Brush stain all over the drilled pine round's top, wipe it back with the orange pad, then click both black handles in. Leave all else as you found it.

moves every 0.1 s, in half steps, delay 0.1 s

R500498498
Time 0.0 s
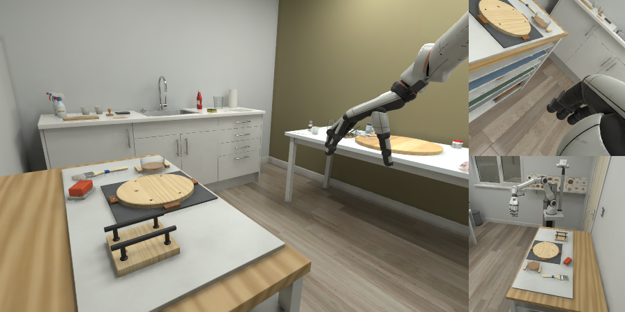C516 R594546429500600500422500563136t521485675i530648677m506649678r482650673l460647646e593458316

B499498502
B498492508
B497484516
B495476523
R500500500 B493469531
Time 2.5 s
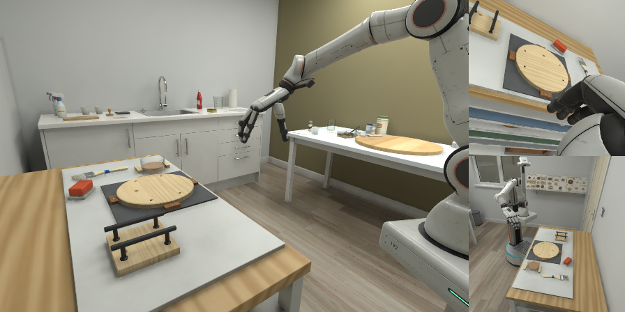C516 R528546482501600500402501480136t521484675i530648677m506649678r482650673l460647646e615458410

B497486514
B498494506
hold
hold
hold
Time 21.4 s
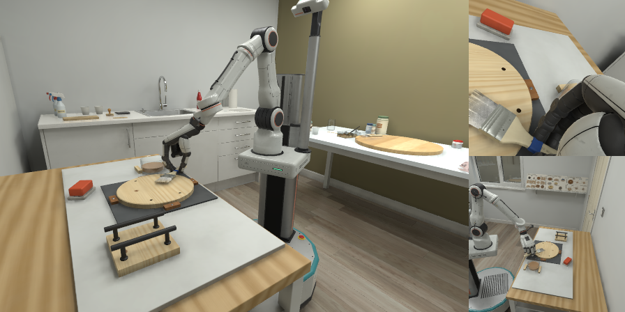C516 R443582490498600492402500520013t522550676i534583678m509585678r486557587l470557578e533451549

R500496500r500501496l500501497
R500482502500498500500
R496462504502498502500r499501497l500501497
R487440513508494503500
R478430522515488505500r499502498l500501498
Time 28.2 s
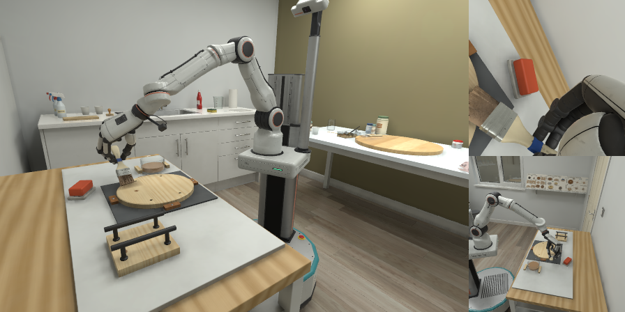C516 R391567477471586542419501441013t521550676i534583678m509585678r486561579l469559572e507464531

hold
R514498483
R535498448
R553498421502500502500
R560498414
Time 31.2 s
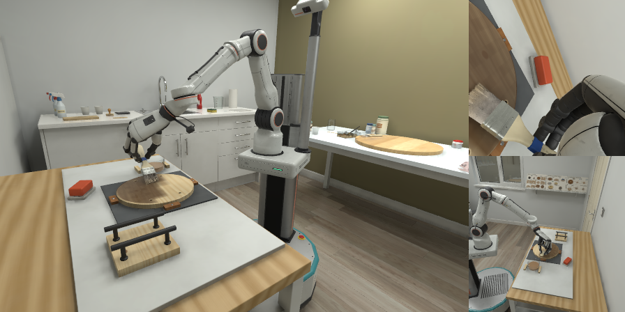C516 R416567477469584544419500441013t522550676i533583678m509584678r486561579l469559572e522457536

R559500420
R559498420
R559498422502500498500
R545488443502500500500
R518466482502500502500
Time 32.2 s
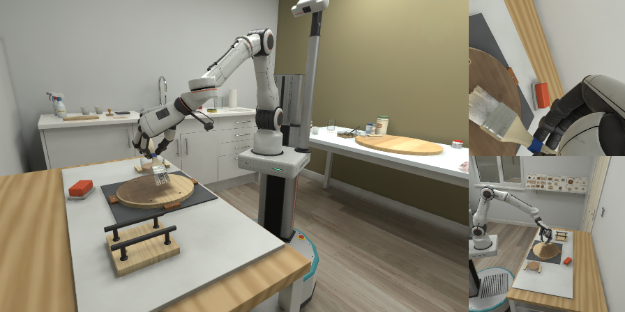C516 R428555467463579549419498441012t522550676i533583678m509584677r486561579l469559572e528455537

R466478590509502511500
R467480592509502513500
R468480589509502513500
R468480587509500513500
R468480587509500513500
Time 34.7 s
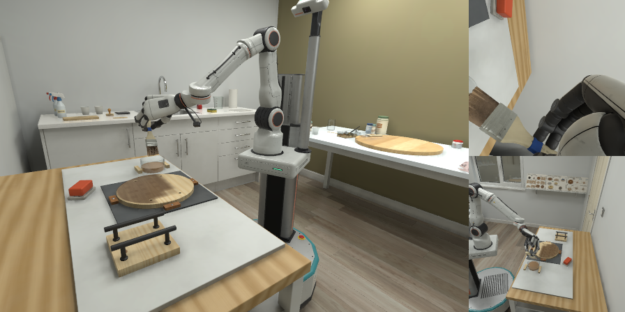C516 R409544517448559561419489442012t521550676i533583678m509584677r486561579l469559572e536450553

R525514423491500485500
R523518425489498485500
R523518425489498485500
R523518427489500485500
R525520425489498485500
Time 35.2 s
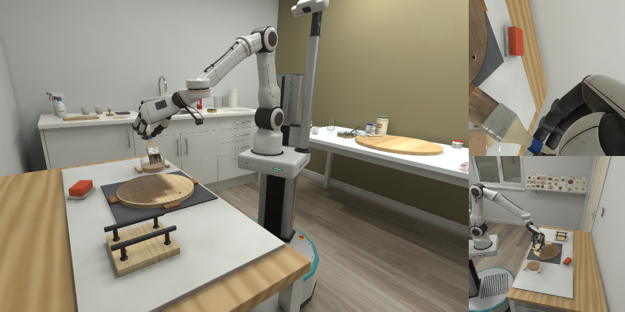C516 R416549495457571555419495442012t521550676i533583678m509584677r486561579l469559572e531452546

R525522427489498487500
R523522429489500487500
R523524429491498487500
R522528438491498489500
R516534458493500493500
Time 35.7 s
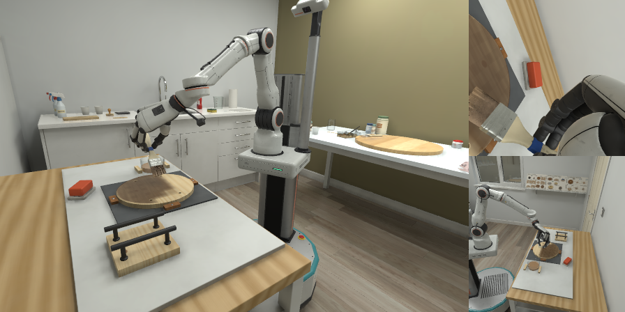C516 R422556476465580549419501442012t521550676i533583678m509584677r486561579l469559572e527454539

R508538479496500496500
R504536496
R502530502
R502516504
hold
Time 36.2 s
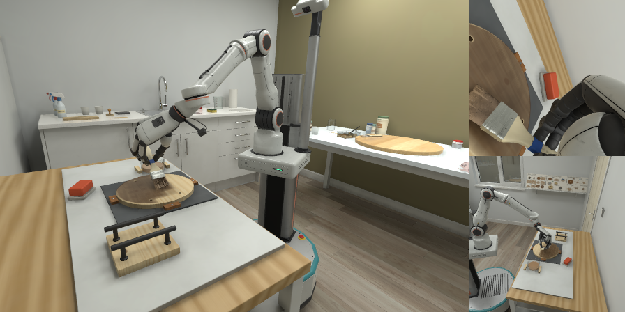C516 R425567469468583547419502441012t521550676i533583678m509584678r486561579l469559572e524457533

R500498502
hold
R504498498
R523498472502500502500
R543500442
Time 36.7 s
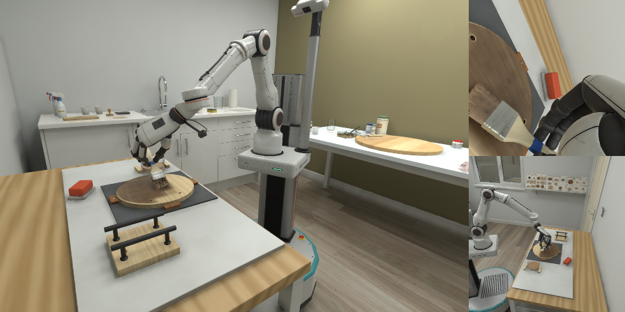C516 R425567469468583546419501441012t521550676i533583678m509584677r486561579l469559572e524457532

R553500427504500502500
R556500436
R561498482
R565498532
R566498562500500500500
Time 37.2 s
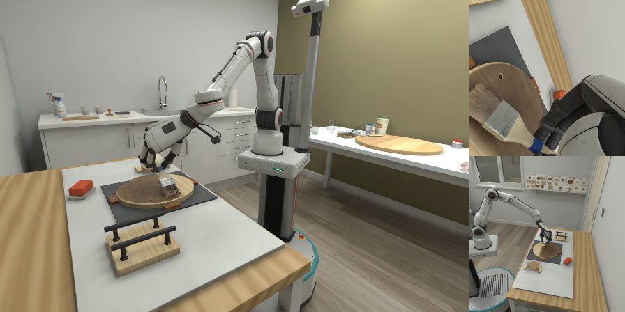C516 R440567456467581548419502441012t521550676i533583678m509584677r486561579l469559572e529457529

R555498571
R514500579
R468500585
R442500592
R438500590
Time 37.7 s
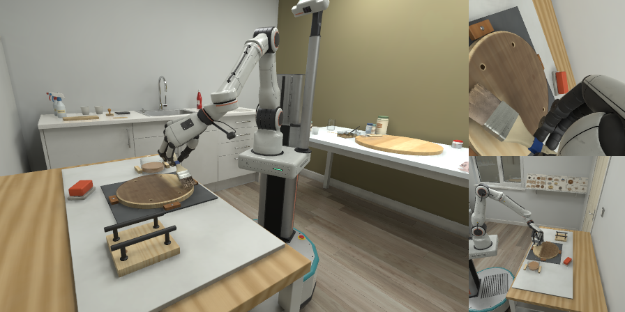C516 R446567474466581547419501441012t521550676i533582678m509584677r486561579l469559572e534452541

R438498590
R438498590
R438498588
R440498584502500504500
R452498561
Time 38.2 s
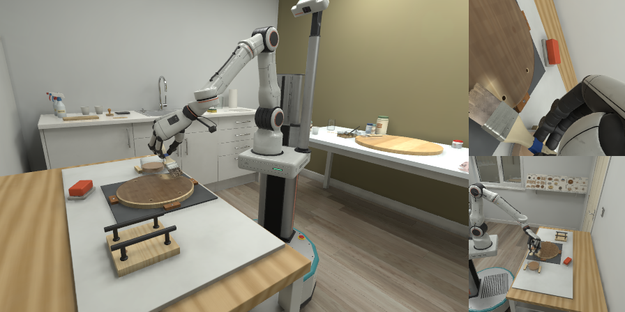C516 R427567501467581548419502441012t521550676i533582678m509584677r486561579l469559572e534451551

R469498533
R503498512
R536498501
R563498490
R573498481502500502500
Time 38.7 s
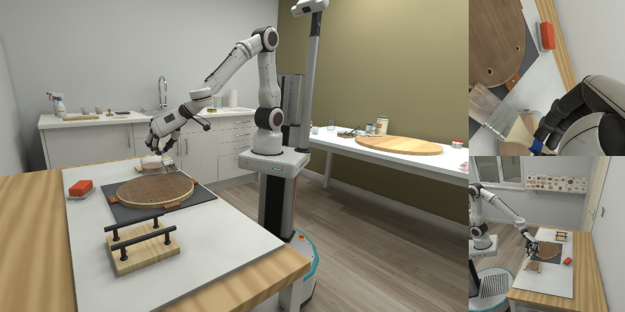C516 R425567508467581548419502441012t521550676i533582678m509584677r486561579l469559572e535450553

R569500463
R561502444
R558502430
R557500422502500498500
R554500416
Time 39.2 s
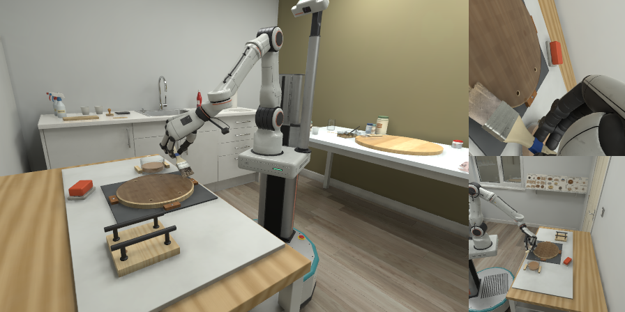C516 R444567494465580549419501441012t520550676i533582678m509584677r486561579l469559572e539450552

R549500421502500498500
R531488449
R514476479
R505470493
R502472500
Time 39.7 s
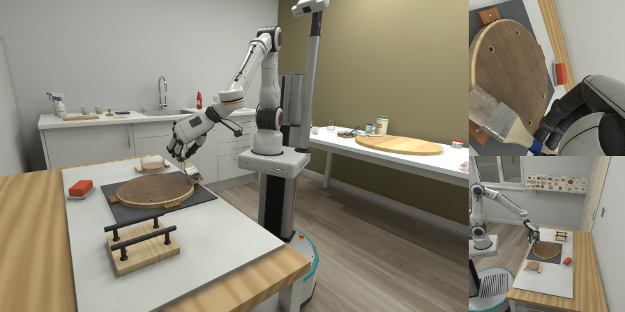C516 R453563479465580550419502441012t521550676i533582678m509584677r486561579l469559572e539451548

R500482500500500500500
R498492500
hold
hold
hold
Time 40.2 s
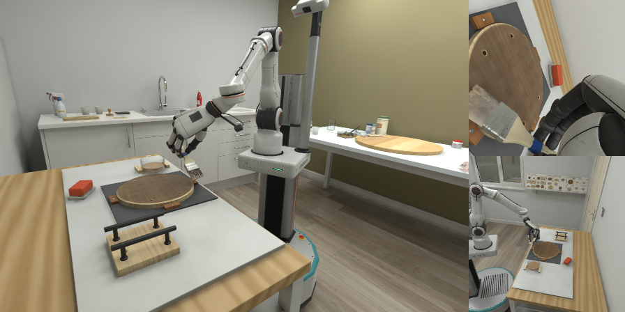C516 R453560479465580550419502441012t521550676i533582678m509584677r486561579l469559572e539450549

hold
R485488511496508500500
R466476521494516501500
R447478531490524501500
R433490537488528501500
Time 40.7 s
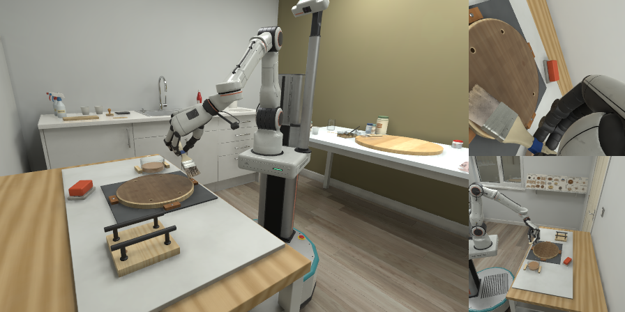C516 R448557482469581550415500448012t521550676i533582678m509584677r486561579l469559572e538450549

R427500539488530503500
R427504537488532503500
R429508535488532503500
R429510533488532503500
R431512533488532505500
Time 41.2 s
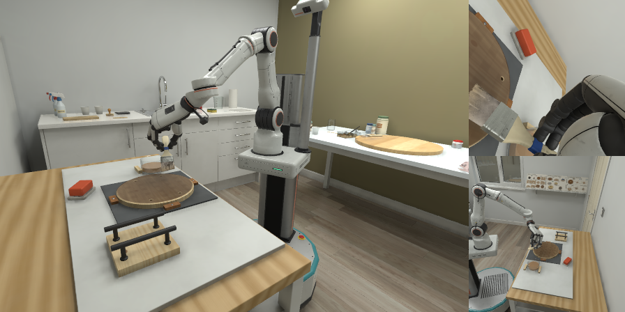C516 R431558491482586547404495473012t521550676i533582678m509584677r486561579l469559572e531452544

R433512531488532505500
R432510527488532505500
R432510523488532503500
R432512521488532503500
R433512518488532505500
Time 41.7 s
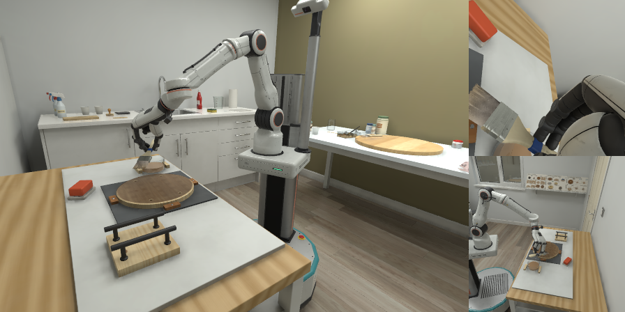C516 R413562499495591540400492505012t521550676i533582678m509584677r486561579l469559572e518457538

R433510516488532505500
R433510514488532503500t503525491m499490496
R433512512488530503500
R433512510488530505500
R432510508488532505500
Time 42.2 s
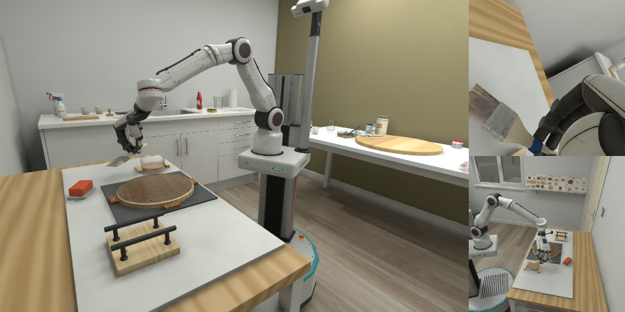C516 R394566502504596529407493536012t521550676i533582678m508584677r486561579l469559572e503466532

R430510507488532503500
R430510503488532503500
R430512501488530503500
R436522498488528503500
R445534497490528503500
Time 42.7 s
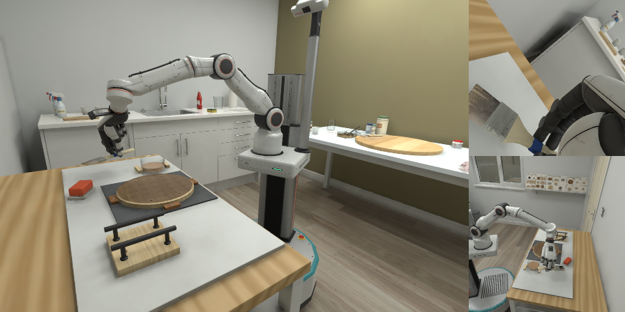C516 R373570503510598515425498566012t521550676i533583678m508584677r486561579l469559572e482488526

R469552495492520503500
R493562495496510504500
R504552498498504504500
R504534498
R502514500
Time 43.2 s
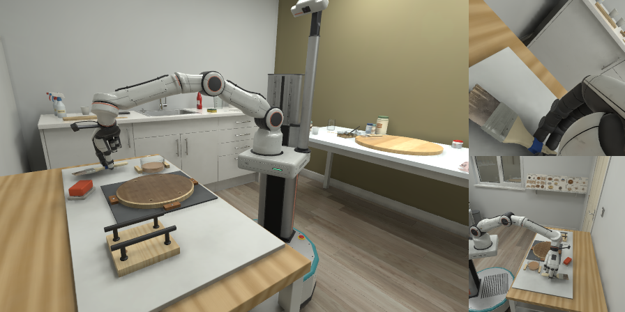C516 R368584501510599509434500575012t521550676i533583678m508584677r486561579l469559572e476499524

hold
hold
Rt501513496i499494498m500495498
R502496502t500499500i500499500m500499500
Ri500501500m500501500
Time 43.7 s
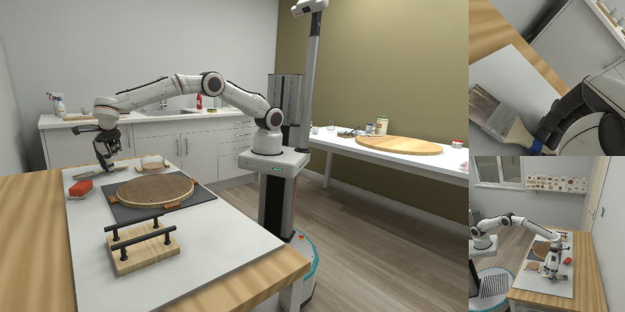C516 R367586501509599509434500575012t520550676i533583678m508584678r486561579l469559572e476499524

R502494502t500499500i500502500m500502500
Rt500499500i500503500m500503500
R502492500t500498500i500503500m500503500
R502484500t500493500i500507500m500507500r500498506l501498505
R502472500t501493500i501507500m500505500r500498505l500498505
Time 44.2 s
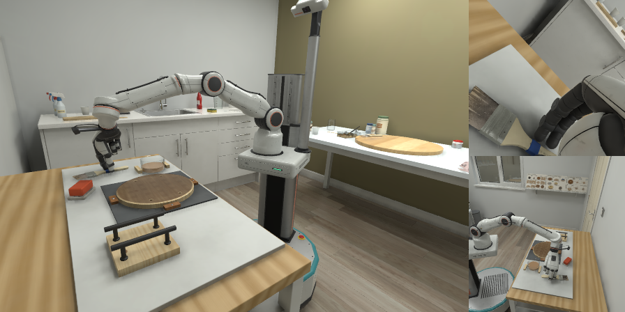C516 R367585501510599508434500575020t520546677i533586678m508588678r486561579l469559572e476499524

R502448502r500497510l501497508
R502428502r500499506
R502418500r500500505l500500504
R502422500r500500503l501500503
R504454500r500500503
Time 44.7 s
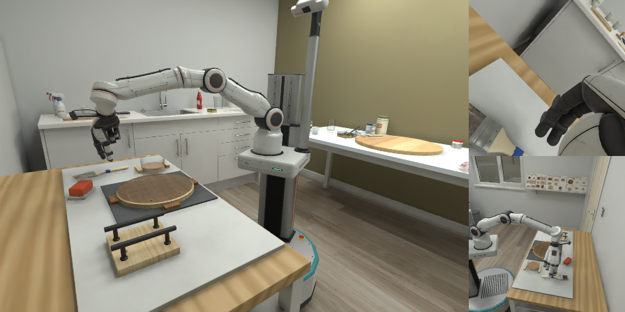C516 R367569501509599508434500575031t521540677i534593678m508592678r486558590l469556582e478494525

R504486502l501500502
R502500502r500499502
Rl500500501
Ri500501500
Rt500494501i500508502m501504501r500500501
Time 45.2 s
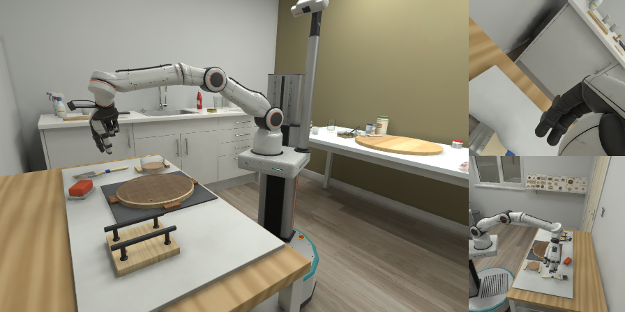C516 R368565501510599508434500575031t521540677i534593678m508592678r486557594l470556584e478495525

Rt500478503i500526504m500518503r499498519l501497507
Rt500459502i498538502m499537503r497515555l501501537
Rt500455498i496544497m497543501r494557574l496534565
Rt501469496r497588555l489584554
Rt500483496i498515496m498520497r499574521l486585522
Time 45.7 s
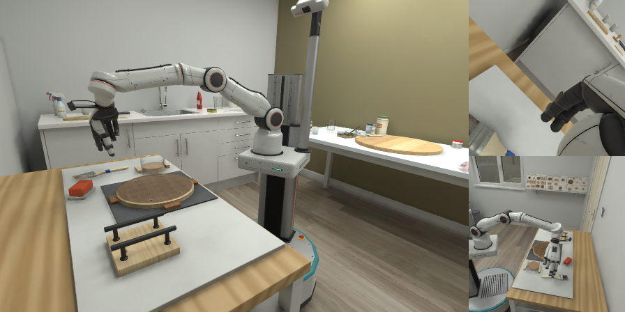C516 R368565501510599508434500575109t521501679i532634681m508628681r483573652l470558626e478495525

Rt500493498m499511497r502533502l495554494
Rr501513498l501516494
R504496496500498500500t500506501i500499500m500499499r500500499l503494503
R505496471498486500500t500512501i500493500m500491500r500493499l501495503
R509494443496472502500t500515501i500491500m500488500r500490499l500494503
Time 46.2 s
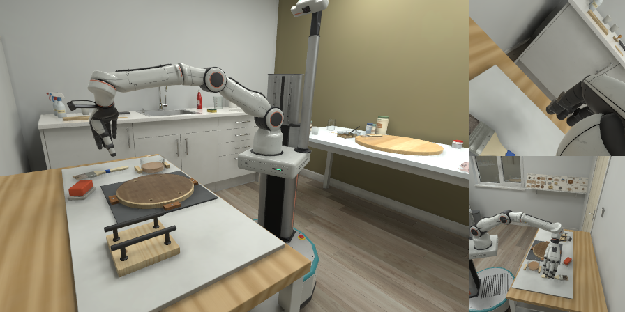C516 R368565500510599508433500574135t521488676i530642679m506647678r482645673l461639650e478494524

R510492417494460503500t500512500i500493499m500488500r500489500l500494502
R511492403492454503500t500512500i500492499m500488500r500488500l500491504
R512496394492450505500t500513500i500490500m500488500r500488500l500492503
R512498396490450505500t500513500i500489500m500488500r500488500l500491502
R512498396490450503500t500510500i500489500m500488500r500489500l500492501
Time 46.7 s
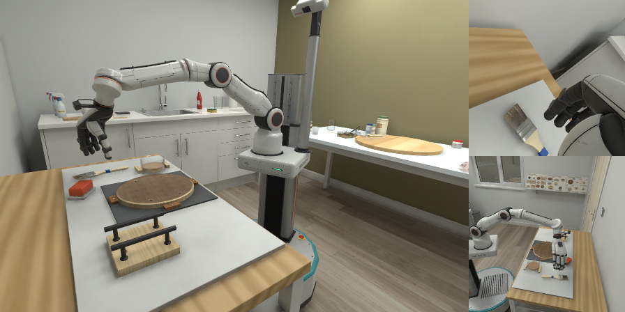C516 R369564478506600507411502545100t521508677i530629678m506629678r483627673l461629654e484490521

R510498397490450505500t500503500i500490500m500495500r500495500
R508500397490450505500t500502500i500496500m500495500r500496500l500496500
R509500405490454503500t500499500i500501500m500499500
R507498423490462503500t500505500i500499500m500498500
R505498445492474503500t500501500m500498500
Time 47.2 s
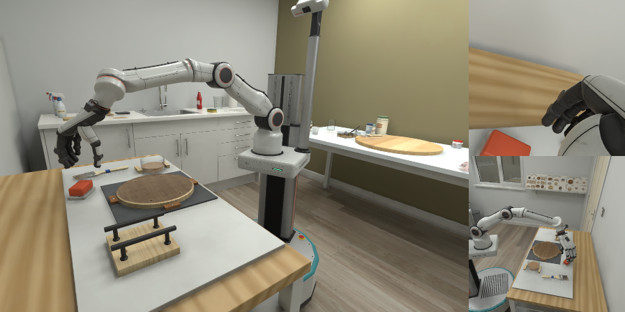C516 R372565448501600503400501496080t522516677i530618678m506617678r483617673l461619655e486491516

R503498472494486503500t500504500
R501498490t500499500
R500496500i500499500
hold
R502502502t500502500i500498500m500497500r500497500l500498500
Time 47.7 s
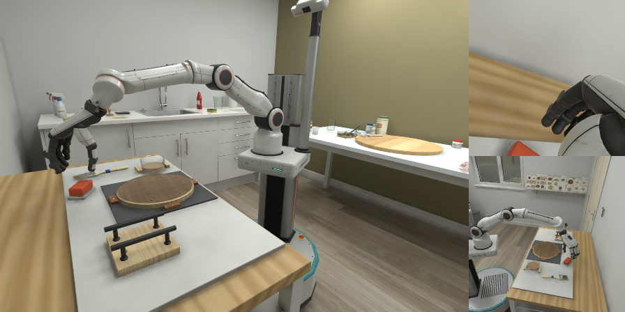C516 R372565442500600501401500486076t522519677i529616678m506616678r483616673l461618655e485492515

R502530504t500508500i500492500m500492500r500492500l500493500
R503560508500504500500t500512500i500488500m500488500r500488500l500489500
R503570508t500511500i500488500m500488500r500488500l500489500
R502558504500502500500t500510500i500487500m500488500r500488500l500489500
R502540504t500509500i500487500m500488500r500488500l500489500
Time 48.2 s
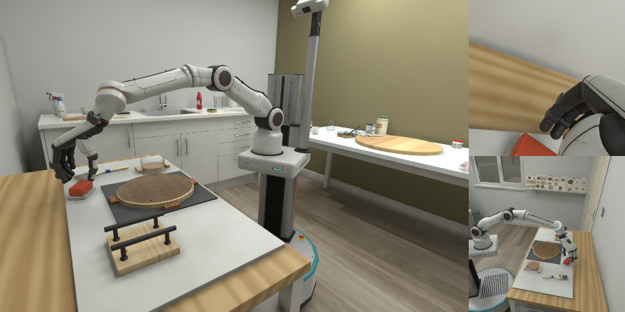C516 R372578443500600500401500488051t522530677i529602678m506602678r483603673l461606655e484494515

R502526502t500510500i500494500m500495500r500495500l500490500
R502510502t500499500m500500499r500494500
Rt501509497i500495498m500499499r500499500l500497500
R504508502t501519495i500489497m500495499r500497499
Rt502527493i500487496m500494498r500496499
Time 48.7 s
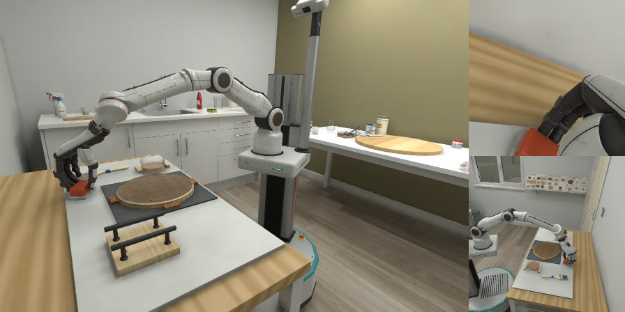C516 R372582443500600500401500488040t522534676i530595678m506596677r482595673l461594655e484495515

Rt502525493r500496499
Rt502526493i499485496m500493498l500498500
hold
hold
hold
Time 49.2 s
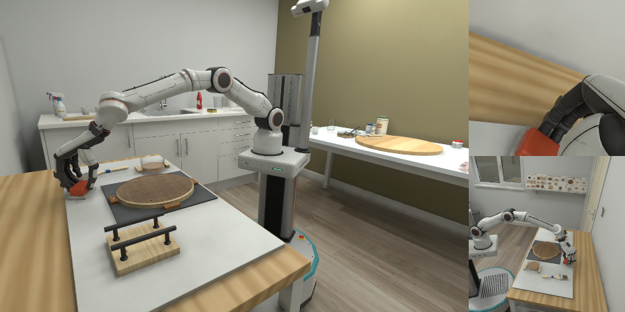C516 R372582443500600500401500488038t522535676i529595678m505595677r482595673l461592655e484495515

R504468502500502500500
R508438503500506500500
R521434512500516500500
R540460524500528500500
R549482529500536500500
